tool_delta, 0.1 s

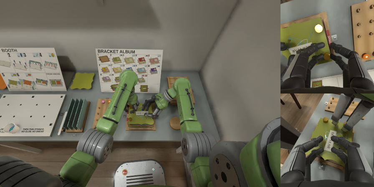R 40 700 325, -67 71 -23, -34 -1 94, 20, tips 19 -18 147, 18 18 147, -18 18 146, -18 -18 146. L -65 708 349, -4 99 -14, -97 0 26, 13, tips 18 14 146, 18 -14 147, -18 -16 147, -18 15 147. Base. Head -5 57. Camera 777, 0 84 55, 100 0 0

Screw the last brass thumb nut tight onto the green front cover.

R496498504500500500501t500500500i500501500m500500500r500495502 L497508499492500555499t500500500i500500500m500512496r500489495 B500500500
